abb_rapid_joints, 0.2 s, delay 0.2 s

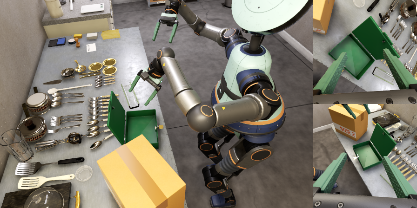R joints 57 63 -13 110 -64 86 -17, 414 -218 424, 32 78 -54, 91 -41 -5, 80. L joints 107 30 -84 100 77 -93 -52, 523 108 341, 53 3 -85, 74 -51 44, 80. Torso joints 346. Camera 414 838 1018, 4 -71 -71, -100 0 -5
T_ROB_R: MoveAbsJ [57.1,62.8,-13.2,109.5,-64.3,85.7,-16.6], vmax, fine, tool0;
T_ROB_R: g_MoveTo 80.0;
T_ROB_L: MoveAbsJ [107.0,29.9,-83.8,100.1,76.6,-92.5,-51.5], vmax, fine, tool0;
T_ROB_L: g_MoveTo 80.0;
Set_torso [345.8];

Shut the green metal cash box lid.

T_ROB_L: MoveAbsJ [101.1,29.2,-86.8,92.6,71.0,-85.5,-56.9], vmax, fine, tool0;
